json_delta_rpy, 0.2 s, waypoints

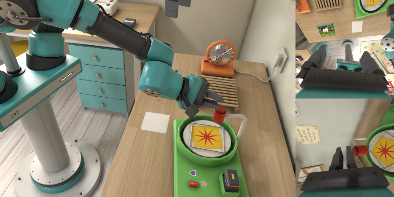R 858 51 242, 85 40 -34, -14 -45 -88, 13. L 649 215 419, 0 0 -100, 0 -100 0, 94. Camera 933 -501 706, -36 66 -66, 87 49 1

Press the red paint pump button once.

{"right": {"position": {"x": -38.9, "y": -17.8, "z": 10.9}, "grip": 0.51}, "left": {"position": {"x": -0.2, "y": 0.0, "z": 0.1}}}
